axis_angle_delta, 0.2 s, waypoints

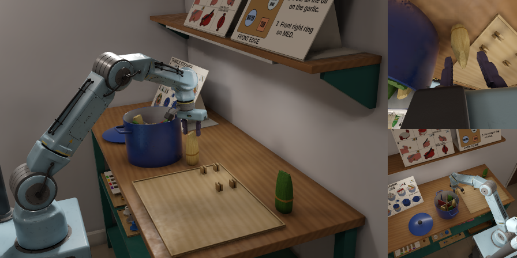R 611 214 131, -1 0 -100, 68 -74 -1, 42. Camera 129 -1221 706, 31 88 -35, 93 -35 -5

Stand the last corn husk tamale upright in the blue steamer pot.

position: 0.1 -0.1 -2.0; rotation: 0.27 -0.78 -0.56 0.1
